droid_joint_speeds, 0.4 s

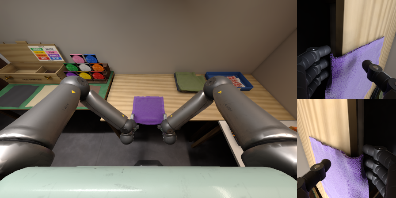R joints 80 10 -143 110 -48 -76 10, 480 -120 770, 77 -1 -64, -64 0 -77, 55, tips 0 -37 144, 23 36 146, 0 36 146, -23 36 146. L joints 80 13 -143 111 -40 -77 1, 479 119 771, 76 0 -65, 65 -1 76, 55, tips 0 37 145, 23 -36 147, 0 -35 147, -23 -36 147. Torso joints 769. Base. Head 0 52. Camera 130 0 1488, 61 0 -79, 0 -100 0

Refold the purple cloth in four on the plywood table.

[-0.02, 0.10, 0.12, 0.08, -0.11, -0.05, -0.03, 0.56, 0.000, 0.000, 0.000, 0.000, 0.000, 0.000, 0.000, 0.000, 0.000, 0.000, 0.000, 0.000, -0.02, 0.10, 0.11, 0.08, -0.10, -0.05, -0.04, 0.56, 0.000, 0.000, 0.000, 0.000, 0.000, 0.000, 0.000, 0.000, 0.000, 0.000, 0.000, 0.000, 0.000, 0.000, 0.000, 0.000, 0.00, 0.00]
